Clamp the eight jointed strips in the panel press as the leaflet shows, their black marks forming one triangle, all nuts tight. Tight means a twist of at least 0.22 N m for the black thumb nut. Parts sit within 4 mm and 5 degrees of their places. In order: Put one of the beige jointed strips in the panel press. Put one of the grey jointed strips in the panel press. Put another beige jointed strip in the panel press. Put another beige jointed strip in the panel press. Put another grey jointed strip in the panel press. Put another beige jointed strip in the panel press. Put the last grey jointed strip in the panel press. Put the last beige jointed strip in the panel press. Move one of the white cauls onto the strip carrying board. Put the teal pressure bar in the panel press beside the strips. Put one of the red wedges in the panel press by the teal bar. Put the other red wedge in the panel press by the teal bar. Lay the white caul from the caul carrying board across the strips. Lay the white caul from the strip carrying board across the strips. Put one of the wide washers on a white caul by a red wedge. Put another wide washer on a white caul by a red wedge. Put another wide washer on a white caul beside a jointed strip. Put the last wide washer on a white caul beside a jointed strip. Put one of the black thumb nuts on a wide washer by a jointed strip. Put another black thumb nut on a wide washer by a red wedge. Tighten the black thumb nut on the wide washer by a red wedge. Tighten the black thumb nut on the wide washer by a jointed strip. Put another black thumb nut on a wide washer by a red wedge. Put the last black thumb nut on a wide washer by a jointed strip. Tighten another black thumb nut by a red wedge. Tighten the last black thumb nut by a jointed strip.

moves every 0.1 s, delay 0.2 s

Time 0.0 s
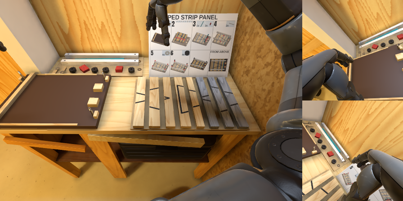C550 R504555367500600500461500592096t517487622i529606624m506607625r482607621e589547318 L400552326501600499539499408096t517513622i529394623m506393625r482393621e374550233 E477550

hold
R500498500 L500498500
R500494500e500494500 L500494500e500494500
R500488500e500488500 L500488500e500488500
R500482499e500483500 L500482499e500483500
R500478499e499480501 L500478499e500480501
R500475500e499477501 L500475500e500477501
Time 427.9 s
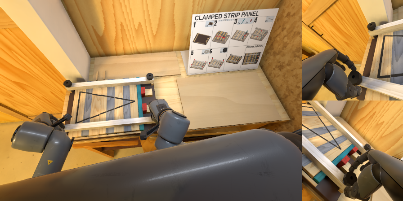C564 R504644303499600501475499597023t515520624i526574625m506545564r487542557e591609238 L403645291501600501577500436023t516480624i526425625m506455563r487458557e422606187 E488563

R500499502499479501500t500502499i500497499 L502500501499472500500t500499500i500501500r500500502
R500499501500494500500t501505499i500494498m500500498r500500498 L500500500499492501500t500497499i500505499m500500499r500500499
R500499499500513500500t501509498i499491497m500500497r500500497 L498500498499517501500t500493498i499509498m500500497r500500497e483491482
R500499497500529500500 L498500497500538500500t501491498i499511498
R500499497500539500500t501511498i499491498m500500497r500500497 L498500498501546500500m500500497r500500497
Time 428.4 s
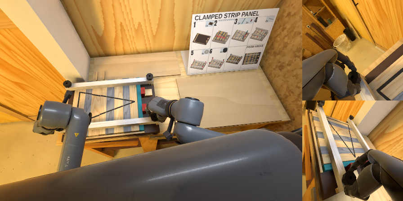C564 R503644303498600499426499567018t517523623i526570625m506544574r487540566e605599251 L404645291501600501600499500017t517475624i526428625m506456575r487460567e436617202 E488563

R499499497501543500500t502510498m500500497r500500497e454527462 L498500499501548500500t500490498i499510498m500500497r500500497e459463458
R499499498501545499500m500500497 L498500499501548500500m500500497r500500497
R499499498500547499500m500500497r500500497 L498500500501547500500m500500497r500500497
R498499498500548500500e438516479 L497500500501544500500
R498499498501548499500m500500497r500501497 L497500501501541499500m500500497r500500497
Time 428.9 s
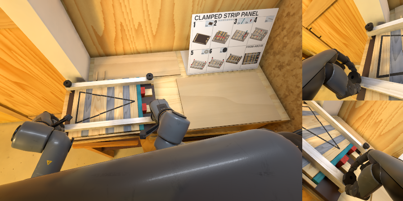C564 R504644303498600501478499598015t515525623i526569625m506544570r487540562e584612233 L404646292501600501575500434015t517474623i526430625m506456570r487460562e416601183 E488563

R497499499501548499500 L497500501501538499500
R497499499500545500500t502506499i499492498 L497500502501533500500t501493498i500507498e455447513
R498499499500529500500t501502500i500497500m500500501r500499501 L498500502501520500500t500497500i500502500m500500501r500500501
R498499500500508499500t500499500i500501500 L498499501501505499500t499500500i500499500m500500502r500500502
R500499501500482500500t500498500i500501500e523502505 L499499500500487500500t499500500i500498500
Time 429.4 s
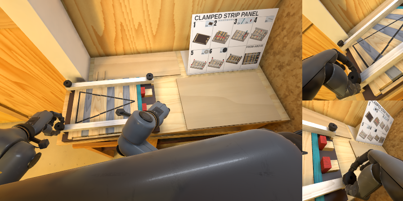C564 R504644302499600502568499573015t515525623i526569625m506544565r487541558e552617224 L403646292502600501502501400015t517475623i526431625m506456566r487460558e391574182 E488563

R501500501499461500500t500498500i500501500m500500501 L500500499500471500500t499501500i500497500
R503500501499452500500t500497500i500502500 L502499499500462500500t500502500i500497500
R503500501500451500500i500502500e564490514 L503499499499459501500t500503500i500497500e550553501
R501500502500452501500 L502499500499456501500i500498500
R499500503499452501500e561481527 L501500501499453500500
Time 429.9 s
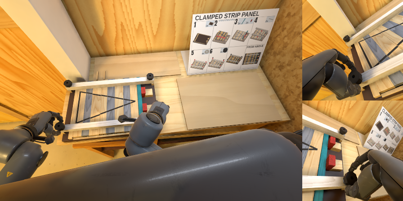C564 R504644303500600501544499590019t515523623i526572625m506544567r487540559e566616226 L403646292503600501524501403018t516477624i526428625m506456568r487460560e404587179 E488563

R499500502500454501500t501498500m500500503r500500503 L501500501499451500500t501501500i500501500m500500502r500500502
R500500502500456501500t502503501i500497500m500500508r500500508 L502500500499451500500t501496500i500503500m500500507r500500507e541539541
R500500502499460501500t502505501i500495500 L503500500499451500500t500495500i499505500
R500499502499467501500t501505500i499495500 L503500501499455501500i500505500
R500499502500480501500t501502499i500497499m500500501 L502500501499471501500t500499499i500503499r500500501
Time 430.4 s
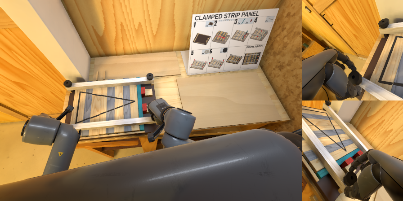C564 R503644303498600500450499587022t516521623i526573625m506544570r487540562e597606241 L404645291501600502593499464021t517479624i526427625m506456570r487460562e428611192 E488563

R500500501500494501500t501505498i500494498m500500498r500500498 L500500500499491500500t501496499i500506498m500500498r500500498
R500500498500512500500t501510498i500491498m500500497r500500497 L498500498499518500500t501493498i499510497m500500497r500500497e483492482
R500499497500529500500m500500497 L498500498500539500500t501492498r500500497
R500499497500538500500t501510498m500500497r500500497e463527461 L498500498501548500500t500491498m500500497r500500497e460469452
R499499498500542499500t502510498i499490498m500500497r500500497 L498500498501550500500m500500497r500500497
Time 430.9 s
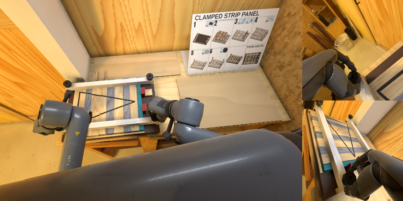C564 R503644303498600499431499572017t516524623i526569624m506544573r487540565e603601248 L404646291500600500600500495015t517475623i526430624m506456573r487460565e435616201 E488563

R499500498501546499500i499489497m500500497 L498500500501550500500m500500497r500500497
R499499498501548499500m500500497r500500497e442520471 L498500500501549500500m500500497r500500497e453452471
R498499498500549499500 L497499500501546500500m500500497r500500497
R498499499500549500500m500500497r500500497 L497500501501542500500
R498499499501549500500 L498500501502539499500m500500497r500499498
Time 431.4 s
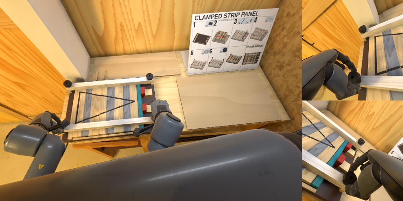C564 R504644303498600501494499600015t515525623i526569625m506544569r487540561e578613229 L404646292501600500564500423015t517474623i526430624m506456569r487460561e412596181 E488563

R498499499500545499500t502507499i499492499e441503497 L497499502502534499500t500494499i499506499m500500498
R498499499500529499500t501502500i500497500m500500501r500500501 L497499502501521499500t500498500i500502500m500500501r500500501
R499499500500508499500t500499500i500501500m500500502e494502507 L498499502500506500500t500501500i500499500
R500499501500482500500t500498500 L500499500500487500500t500501500i500498500
R501500501500461500500t500498500i500501499 L501500499500471500500t500501500i500498500
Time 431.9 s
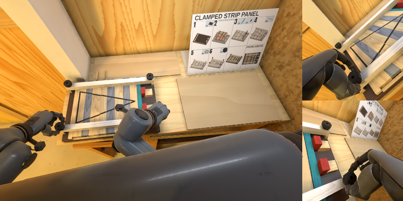C564 R504644302499600502571499570015t515525623i526570625m506544566r487540558e549617224 L403646292502600501499501400015t517475623i526430624m506456565r487459558e390571183 E488563

R502500501500453500500t500497500i500502500e563496511 L502499499500463500500i500498500e549554491
R502500501499452500500i500503500 L503498500500459501500
R501500502499451501500i500502500 L502499500499455501500
R500500503499452501500e562479526 L501500500499452500500e547547523
R500499502500454501500t501498500m500500503r500500503 L501500500499451500500
